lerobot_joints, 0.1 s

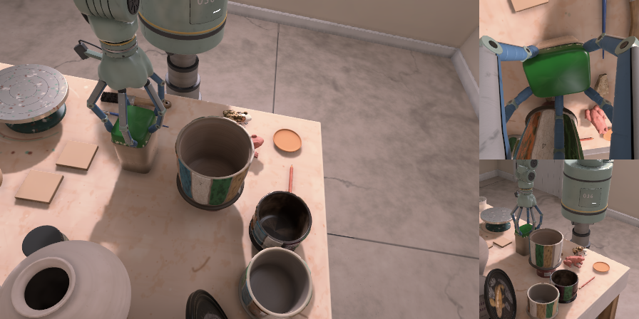R joints 41 20 5 18 -3 15 -116, 400 -373 136, 4 3 -100, 39 92 5, 79, tips 0 -59 191, 63 -21 191, 29 40 191, -16 22 191, -49 -16 191. Torso joints 280. Camera 852 -551 691, -37 45 -81, 62 77 15
{"j1.pos": 41.4, "j2.pos": 20.5, "j3.pos": 5.4, "j4.pos": 18.2, "j5.pos": -2.8, "j6.pos": 15.1, "j7.pos": -116.0, "grip.pos": 43, "thumb_x.pos": 0.0, "thumb_y.pos": -59.5, "thumb_z.pos": 191.1, "index_x.pos": 63.3, "index_y.pos": -20.6, "index_z.pos": 191.3, "middle_x.pos": 29.1, "middle_y.pos": 40.1, "middle_z.pos": 190.7, "ring_x.pos": -16.1, "ring_y.pos": 22.2, "ring_z.pos": 191.3, "little_x.pos": -48.7, "little_y.pos": -15.8, "little_z.pos": 191.1, "t1.pos": 279.9}

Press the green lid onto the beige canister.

{"j1.pos": 41.5, "j2.pos": 20.0, "j3.pos": 5.7, "j4.pos": 18.4, "j5.pos": -3.0, "j6.pos": 15.2, "j7.pos": -116.4, "grip.pos": 35, "thumb_x.pos": 0.0, "thumb_y.pos": -28.9, "thumb_z.pos": 186.6, "index_x.pos": 20.4, "index_y.pos": -6.6, "index_z.pos": 185.3, "middle_x.pos": 3.2, "middle_y.pos": 7.2, "middle_z.pos": 179.8, "ring_x.pos": 7.9, "ring_y.pos": -11.8, "ring_z.pos": 173.2, "little_x.pos": -7.8, "little_y.pos": -1.9, "little_z.pos": 180.3, "t1.pos": 280.0}
